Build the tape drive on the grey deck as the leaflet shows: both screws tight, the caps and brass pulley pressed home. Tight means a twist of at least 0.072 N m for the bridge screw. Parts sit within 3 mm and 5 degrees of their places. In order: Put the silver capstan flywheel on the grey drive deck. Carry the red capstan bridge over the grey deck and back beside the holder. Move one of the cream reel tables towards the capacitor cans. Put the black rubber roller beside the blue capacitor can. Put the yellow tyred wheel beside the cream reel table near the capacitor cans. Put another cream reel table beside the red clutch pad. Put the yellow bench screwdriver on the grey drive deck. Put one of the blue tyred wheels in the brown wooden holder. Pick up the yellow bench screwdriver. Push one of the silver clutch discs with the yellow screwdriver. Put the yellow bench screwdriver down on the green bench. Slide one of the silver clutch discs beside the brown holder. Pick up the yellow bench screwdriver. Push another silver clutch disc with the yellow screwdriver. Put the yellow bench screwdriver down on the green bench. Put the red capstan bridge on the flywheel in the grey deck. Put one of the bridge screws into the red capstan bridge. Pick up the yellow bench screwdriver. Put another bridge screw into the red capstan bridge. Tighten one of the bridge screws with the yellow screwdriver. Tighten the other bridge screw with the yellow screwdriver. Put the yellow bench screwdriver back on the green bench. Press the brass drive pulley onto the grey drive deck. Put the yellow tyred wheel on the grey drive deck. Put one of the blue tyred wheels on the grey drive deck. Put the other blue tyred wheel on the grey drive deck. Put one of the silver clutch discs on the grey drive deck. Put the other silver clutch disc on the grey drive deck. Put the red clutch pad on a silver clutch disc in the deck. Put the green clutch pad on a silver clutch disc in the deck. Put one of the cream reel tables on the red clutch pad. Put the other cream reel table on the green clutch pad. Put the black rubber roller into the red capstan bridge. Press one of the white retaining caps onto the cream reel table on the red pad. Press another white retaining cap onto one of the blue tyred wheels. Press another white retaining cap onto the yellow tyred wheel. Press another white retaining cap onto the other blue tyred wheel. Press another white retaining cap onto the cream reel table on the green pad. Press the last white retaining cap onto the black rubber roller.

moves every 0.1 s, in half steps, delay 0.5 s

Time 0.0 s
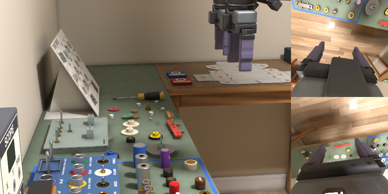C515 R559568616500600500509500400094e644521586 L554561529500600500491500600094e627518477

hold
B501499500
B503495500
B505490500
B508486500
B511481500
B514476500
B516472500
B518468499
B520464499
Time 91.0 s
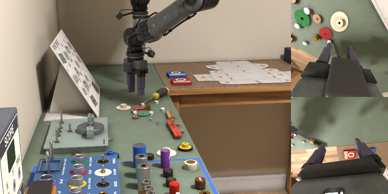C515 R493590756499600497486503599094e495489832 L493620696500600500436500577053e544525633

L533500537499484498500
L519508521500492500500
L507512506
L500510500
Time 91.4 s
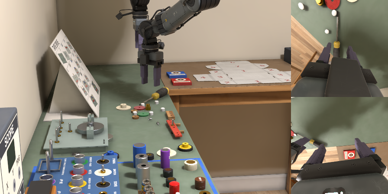C515 R493590756499600497486503599094e495489832 L505616709500600500422500563053e544526637

L500504500500500500500
hold
hold
hold
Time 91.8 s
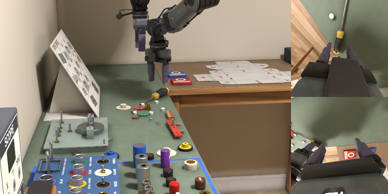C515 R493590756499600497486503599094e495489832 L511616715500600500416500554053e545526643

hold
hold
L497500499
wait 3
L502518499500500500494
L504538500500498500500
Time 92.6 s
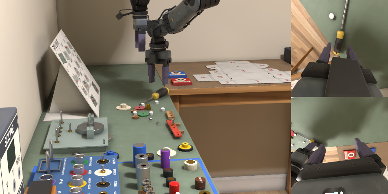C515 R493590756499600497486503599094e495489832 L511617715500600500416500554053e546526643

L503548503
L501548502
L502538499
L502526499
L500516500
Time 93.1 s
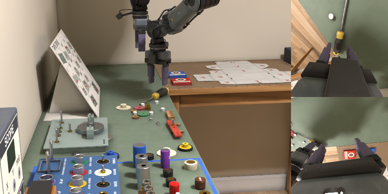C515 R493590756499600497486503599094e495489832 L511620715500600500416500554053e546525646

L499510503
L500506500
hold
hold
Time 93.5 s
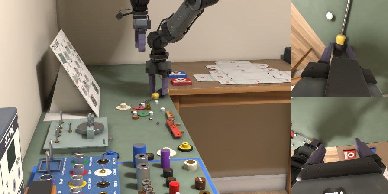C515 R493590756499600497486503599094e495489832 L512630715500600500416500554047e546525650

L500500500500500500460
L500500500500500500460
L500500500500500500460
hold
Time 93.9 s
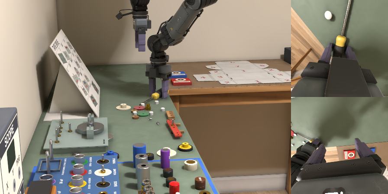C515 R493590756499600497486503599094e495489832 L511632715500600500416500554047e545525651

hold
L500500500500500500462
hold
hold
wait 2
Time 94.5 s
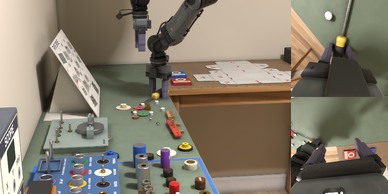C515 R493590756499600497486503599094e495489832 L512632715500600500416500554033e545525651

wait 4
L500474494500502500500
L498450484502504499500
L496456450504514499500e517498427
L491474418505522496500e521494413
L488488400505526496500
L490494401505528496500
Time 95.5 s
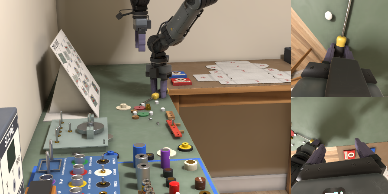C515 R493590757499600497486503599094e495489832 L511629715500600500416500554033e546525650

L491498403504528494500
L488498400504526494500
L490496399504526494500
L492496398504526494500e523482466
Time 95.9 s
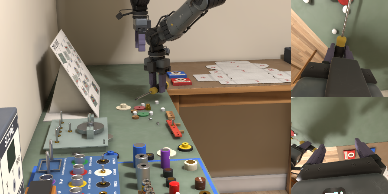C515 R493590756499600497486503599094e495489832 L510623702502600503423500564033e549524637

L490496401504526494500
L488496400504526494500
L491496407503526492500
L494498415502524493500
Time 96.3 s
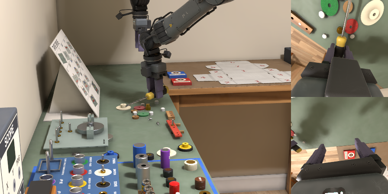C515 R493590756499600497486503599094e495489832 L507622677508600506440500580033e559519622

L494508432500518496500
L495516453501514497500
L497518475501508497500
L498516490
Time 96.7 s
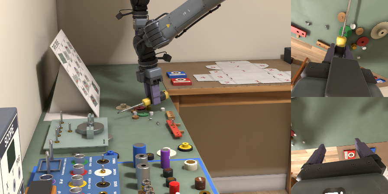C515 R493590756499600497486503599094e495489832 L505621657513599507455500589033e562516618

L500510500
hold
L500500500
hold
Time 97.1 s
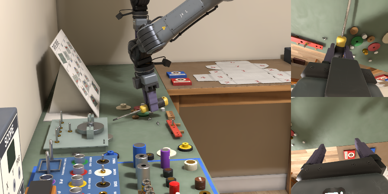C515 R493590756499600497486503599094e495489832 L504624643518598506468500595033e559517615

L500500500
hold
hold
L485500495
L471500492e478508498
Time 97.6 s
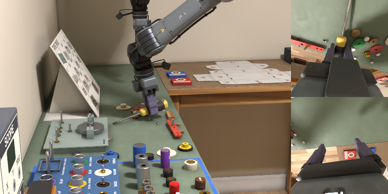C515 R493590756499600497486503599094e495489832 L504625643518598506468500595033e558517615

L466498489e476508498
L467498487e478508504
L468502489499500503500e480508503
L466506489498500505500
L470512488497500510500
L470516488495500515500
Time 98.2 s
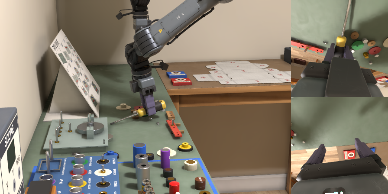C515 R493590756499600497486503599094e495489832 L500625642517598506468500595033e554519615

L470516490494500513500
L470512494497498510500
L476506505498488507500
L489502515499480503500
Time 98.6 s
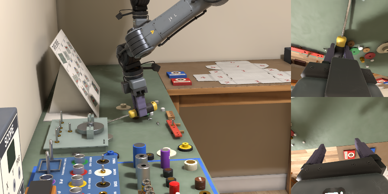C515 R493590756499600497486503599094e495489832 L493626640516599505468500595033e551520616

L494500519500480500500
L495500515500482500500
L495500508500486500500
L498500505500492500500
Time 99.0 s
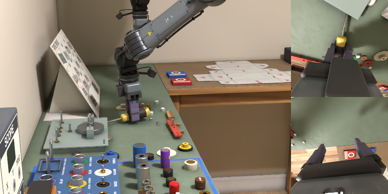C515 R493590756499600497486503599094e495489832 L487629638507600502467500594033e548520612

L497498503
hold
hold
hold
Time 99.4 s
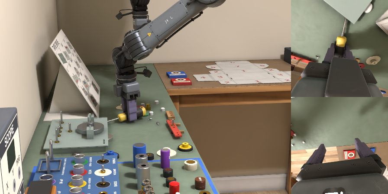C515 R493590756499600497486503599094e495489832 L484630641506600503452500588033e548521617

L501500502500498500500
L499500503
L499500503500496500500
L499500503
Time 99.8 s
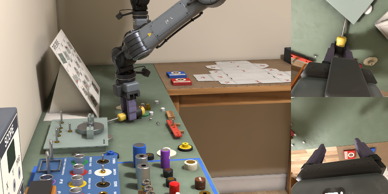C515 R493590756499600497486503599094e495489832 L484629642506600503450500587033e549521618

L499500503500498500500
hold
L499498503500498500500
L499498503
L499500503500498500500
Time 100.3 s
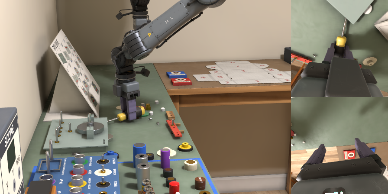C515 R493590756499600497486503599094e495489832 L484629642505600503449500586033e549521618

L498500501500496500500
L499500503
L499500503
L499498503498498501500
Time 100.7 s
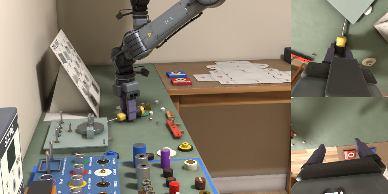C515 R493590756499600497486503599094e495489832 L484629643506600503447500585033e549521619

L498498501
L500500500501498502500
L498500501501496502500
hold
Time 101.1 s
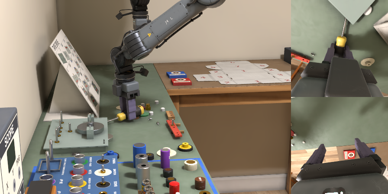C515 R493590756499600497486503599094e495489832 L483630643506600504446500584033e549522619

L498500501500498500500
L498500501500498500500
L499500503500496500500
hold
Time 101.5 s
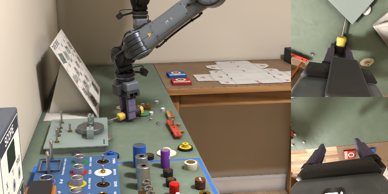C515 R493590756499600497486503599094e495489832 L483629644505600503445500583033e549522619

L500500500500498500500
L500500500500498500500
L500500500500496500500
L500500500
